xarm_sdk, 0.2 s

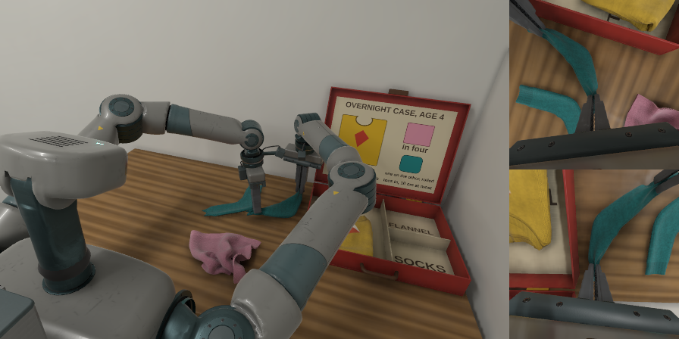R 797 -262 46, 13 -1 -99, 13 99 0, 4. L 628 -147 45, 6 -13 -99, -90 -45 0, 4. Base. Camera -207 -337 651, 85 21 -48, 27 -96 6
right.set_servo_cartesian([796.8, -261.5, 46.4, 179.8, 7.6, 172.4])
right.set_gripper_position(26)
left.set_servo_cartesian([628.0, -146.8, 44.7, 179.9, -8.1, -63.5])
left.set_gripper_position(26)
base.move(0.0, 0.0, 0.0)

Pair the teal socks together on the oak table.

right.set_servo_cartesian([797.5, -245.6, 58.3, 180.2, 7.6, 173.5])
right.set_gripper_position(34)
left.set_servo_cartesian([626.7, -133.6, 56.5, 179.9, -8.0, -62.7])
left.set_gripper_position(36)
